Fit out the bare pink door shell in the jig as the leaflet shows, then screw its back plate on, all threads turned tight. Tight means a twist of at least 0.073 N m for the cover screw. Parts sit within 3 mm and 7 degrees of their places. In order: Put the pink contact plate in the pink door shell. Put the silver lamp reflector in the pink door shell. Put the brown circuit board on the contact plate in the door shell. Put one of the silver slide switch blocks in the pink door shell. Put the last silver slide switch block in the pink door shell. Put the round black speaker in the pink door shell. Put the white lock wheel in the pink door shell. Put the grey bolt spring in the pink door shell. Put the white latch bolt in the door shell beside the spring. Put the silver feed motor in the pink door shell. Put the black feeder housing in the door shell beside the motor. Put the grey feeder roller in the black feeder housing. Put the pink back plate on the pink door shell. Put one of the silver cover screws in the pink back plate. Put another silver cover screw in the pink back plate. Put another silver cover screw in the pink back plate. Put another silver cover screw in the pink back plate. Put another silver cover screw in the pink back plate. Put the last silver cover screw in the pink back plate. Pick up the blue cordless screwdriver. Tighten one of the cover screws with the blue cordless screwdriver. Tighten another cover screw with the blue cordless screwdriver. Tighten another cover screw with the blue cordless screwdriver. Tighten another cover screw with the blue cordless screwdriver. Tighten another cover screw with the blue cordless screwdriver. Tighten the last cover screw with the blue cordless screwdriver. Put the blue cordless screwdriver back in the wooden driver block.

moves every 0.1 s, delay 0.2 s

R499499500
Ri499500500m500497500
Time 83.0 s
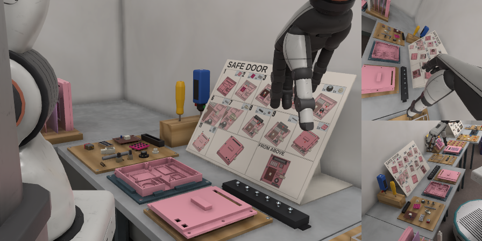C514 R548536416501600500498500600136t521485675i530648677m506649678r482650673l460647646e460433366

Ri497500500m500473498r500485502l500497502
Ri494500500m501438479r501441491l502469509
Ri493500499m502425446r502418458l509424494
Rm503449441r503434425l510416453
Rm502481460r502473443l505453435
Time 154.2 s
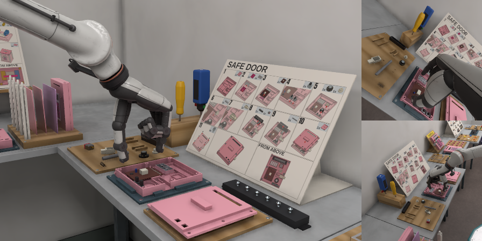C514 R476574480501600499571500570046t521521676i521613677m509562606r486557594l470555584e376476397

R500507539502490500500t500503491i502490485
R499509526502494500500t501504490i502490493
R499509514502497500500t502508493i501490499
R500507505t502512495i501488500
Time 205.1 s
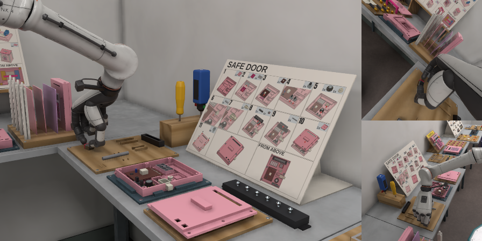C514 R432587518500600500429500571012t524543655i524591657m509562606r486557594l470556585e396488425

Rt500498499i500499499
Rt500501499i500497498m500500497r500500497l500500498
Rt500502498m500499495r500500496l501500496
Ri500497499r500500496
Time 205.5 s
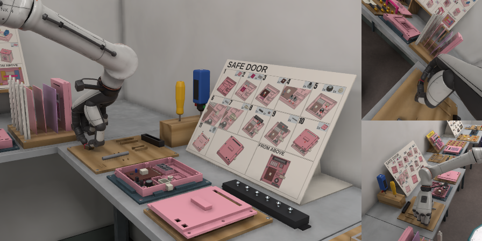C514 R432587518500600500429500571007t524545654i525586657m509562605r486557594l470556584e396488425

R499496499i501496499m500500495r500500496l501501496
R499492499m500500495r500500496l500501496
R500488499m500500496r500501496
R500486499t500504499m500501497r500501497l500501498
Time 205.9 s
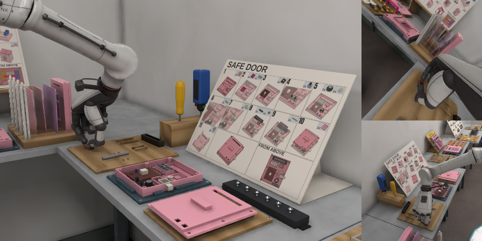C514 R432586518500600500429500571007t524545654i526585657m509562598r486557588l470557579e396488424

R501483499500502500500
R504483497500506500500t501504499m500501498r500502498l500501499
R507486493500511500500
R512490489500517500500
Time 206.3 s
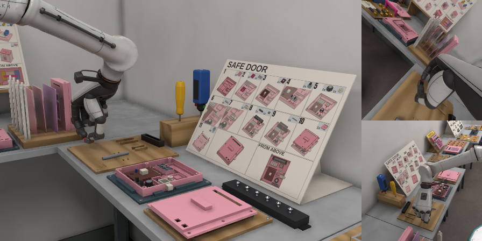C514 R433579517500600500432500574008t524545655i526585657m509563595r486558585l469558576e394486422

R516494485500524500500
R520497482500529500500
R521498481500532499500
R522499480500533499500
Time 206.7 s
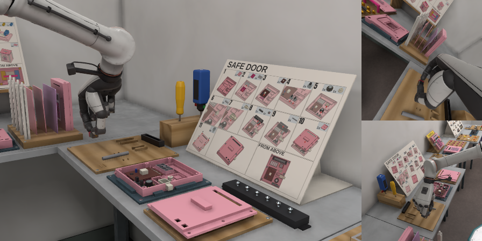C514 R440577511499600499462500592008t525545655i526585657m509563594r486560584l469558576e389481413

R523499479500534499500
R522500480500533498500
R522499481500533498500
R521499482500532498500
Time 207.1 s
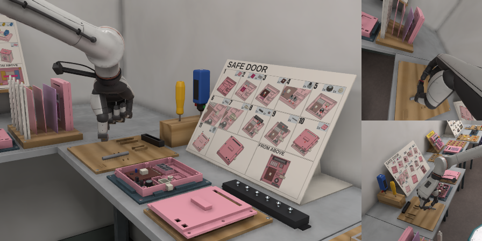C514 R450577503498600500512500599008t525545655i526585657m509563594r486560584l469558576e381478404

R519500484499528498500
R517500485499525498500
R516499486499524498500
R515500487498523498500
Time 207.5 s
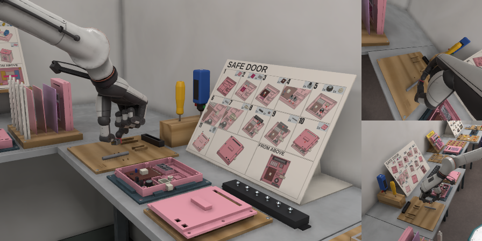C514 R458577497498600501550500587008t525545655i526585657m509563594r486560584l469558576e376476399

R515500487498523498500
R515500487499523499500
R516499486499524499500
R517500485498525499500
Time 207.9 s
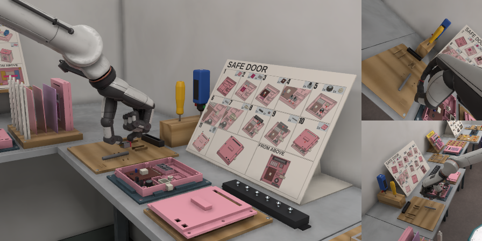C514 R466577490499600501580500560008t525545655i526585657m509563594r486560584l469558576e374476398

R520500484498528499500
R522500482498531499500
R523500482498533498500
R524501481497535498500
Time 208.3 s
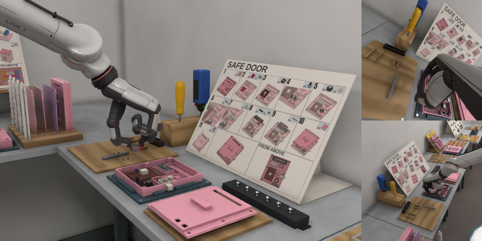C514 R474577483498600502598501521008t525545655i526585657m509563594r486560584l469558576e376476400

R524500481497534499500
R524500480498534499500
R523500481498533499500
R523501481498534500500
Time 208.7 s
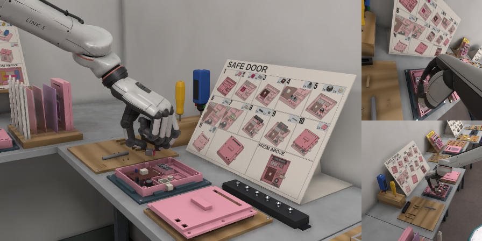C514 R483577475500600501597501476008t525545655i526585657m509563594r486560584l469558576e384479408

R521502482498532500500
R520503483498529500500
R516506486498524500500
R511510490498518500500
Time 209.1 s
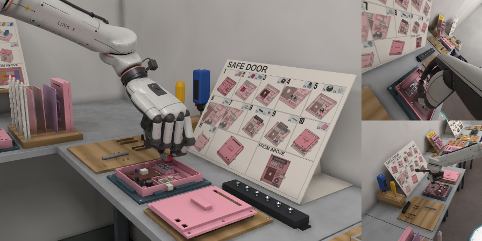C514 R493577467500600501574501432008t525545655i526585657m509563594r486560584l469558576e395485417

R507512494499510500500
R503511497499504500500
R500508498
R499505499
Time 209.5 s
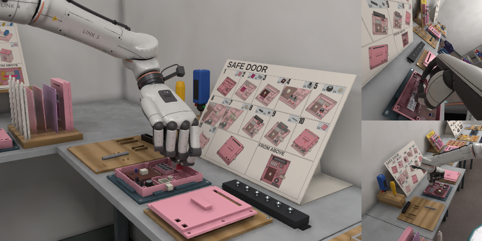C514 R498582463500600500556500417008t525545655i526585657m509563594r486560584l469558576e401489422

R499502500500500500500
hold
hold
R499499499
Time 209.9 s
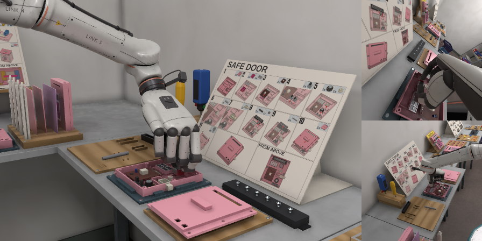C514 R498584463500600500556500417008t525545655i526585657m509563594r486560584l469558576e402489422

hold
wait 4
R498499499501500497500
R497500498502501491500
R496499498503501488500
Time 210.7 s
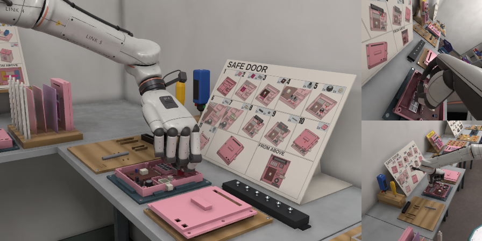C514 R498584463502600500556499417008t525545655i526585657m509563594r486560584l469558576e401489422

R497499498503501490500
R498500499502501493500
R499502499
R499501499
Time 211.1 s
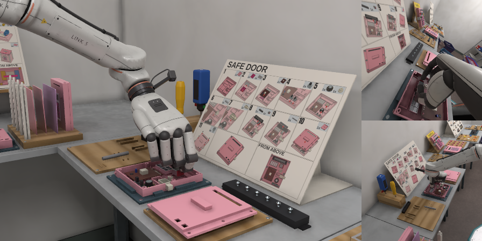C514 R498584463517598504554494416008t525545655i526585657m509563594r486560584l469558576e396485419

R499501499
R499501500
R499502500
hold
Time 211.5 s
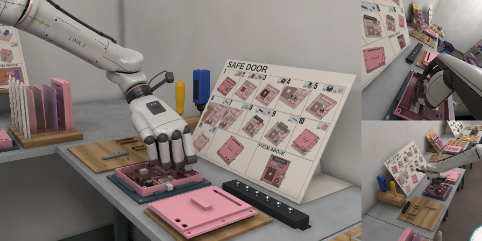C514 R498585463517598504554494416008t525545655i526585657m509563594r486560584l469558576e396486419

R500502499
hold
hold
hold
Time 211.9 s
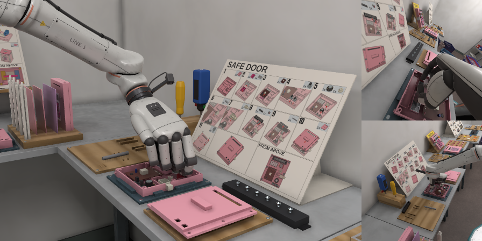C514 R498586463517598504554494416008t525545655i526585657m509563594r486560584l469558576e396486419

Rt500502500i500498499
Rt499500500i500499500
Rt500499500i500501500
Rt500498500i500502500
Rt501497500i500503500
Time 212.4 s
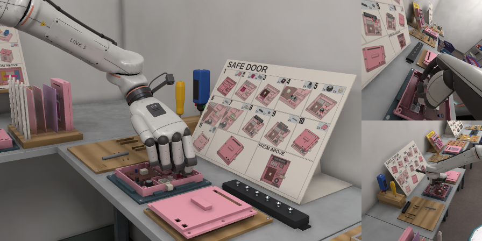C514 R498586463517598504554494416008t524545655i525585657m509563594r486560584l469558576e396486419

Rt500498500i499503500m500500501r500500501l500500501
Ri500502500
hold
hold
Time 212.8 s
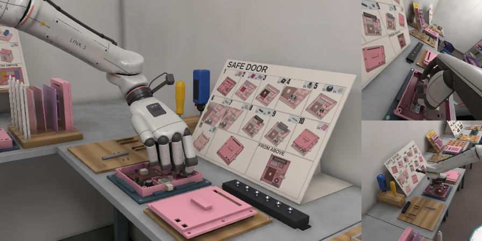C514 R498586463517598504554494416012t525542655i525589657m509563595r486559585l469558577e396486419

hold
R499496500t500495500i499506500m500499503r500499502l500499502
R499492500t499489502i498511499m500499507r500499503l501498504
R499486500t496486509i497515506m500499508r499500504l501498504
R499482500t496487516i497516517m500500506r499500503l501498504
R498479502t498486518i498514519r500500503l500500503
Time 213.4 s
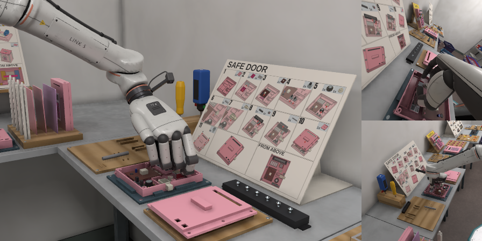C514 R498584463517598504554494416024t524534656i524598657m509562600r486558588l469556580e395485419

R497478506t502484511i500510510m500500502r500500503l500500502
R494481517501499500500t501484505i500515504r500499502l501500502
R489486528501498499500t501482501i500518501r500499502l501500501
R484493541501498499500t502489500
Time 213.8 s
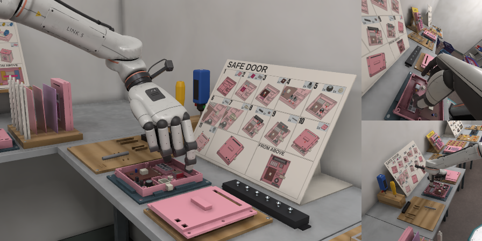C514 R497575465517598504554494416054t522514676i521617677m509561605r486558592l469555584e394484418

R481499550502498499500t499494500
R479501555502498499500
R478501557503498499500
R478502557503497499500
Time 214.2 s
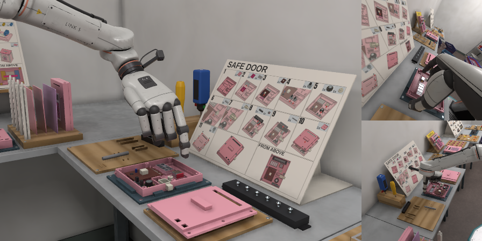C514 R490573484519598507556495417076t522500677i521633678m509561605r486558593l470555585e394488427

R479502557503497499500
R479502557503497499500
R481502553503497499500
R483503545503497499500
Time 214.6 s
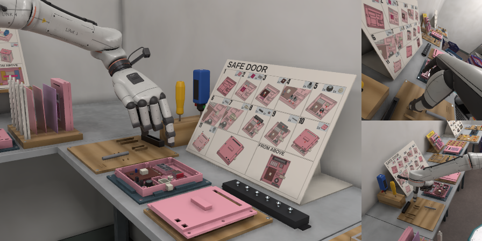C514 R480573513520597510559496419077t521499677i521633678m509561605r486558593l470555585e394497441

R487504534503498499500
R492504520
R496503510502499500500
R499501503
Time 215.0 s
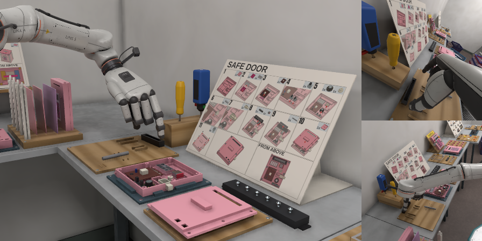C514 R474575529521597513560497420077t521499677i521633678m509561605r486558593l470555585e393505451

hold
hold
hold
R500499499
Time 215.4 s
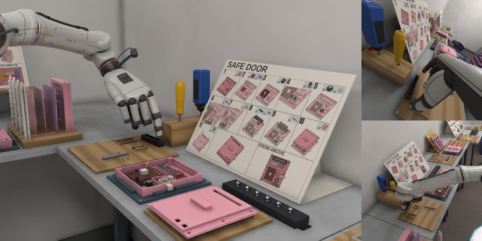C514 R474576530521597514561498421077t521499677i521633678m509561605r486558593l470555585e393505451

hold
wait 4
R501500500
R502502501
R504504502
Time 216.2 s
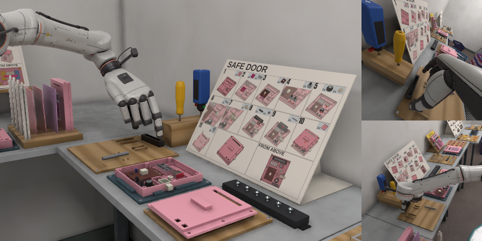C514 R474576531521597514561498421077t521499677i521633678m509561605r486558593l470555585e394506451

R506506504
R507508504
R505509503501499500500
R503508501
